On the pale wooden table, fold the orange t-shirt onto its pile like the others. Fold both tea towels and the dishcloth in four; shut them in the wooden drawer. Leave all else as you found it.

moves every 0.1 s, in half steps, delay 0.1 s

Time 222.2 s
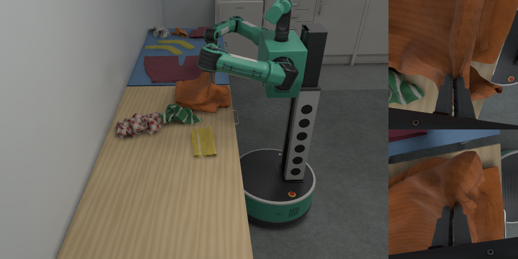C535 R521735776500600501600500497004e569688854 L520735717501600500600499498004e512657627

hold
hold
hold
R502498496
L502498496
hold
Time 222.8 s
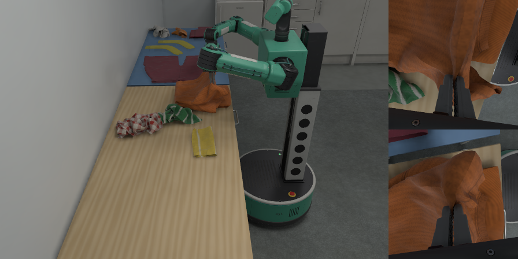C535 R521735776500600501600500497004e569688854 L520735717501600500600499498004e512657627

hold
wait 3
R494486497 L492488497
R484474496 L482474496500500502500
R472460496500500500500 L472460496
R464454495 L464454495
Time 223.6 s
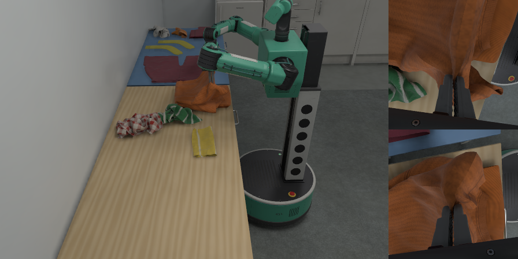C535 R519732776500600501600500497004e568688853 L518732716501600500600499498004e513656626

R458452495 L460452495
R456454494498500500500 L456454494
R454456494 L454456496
R452460496 L452460496
R450462496 L448462493e504490501
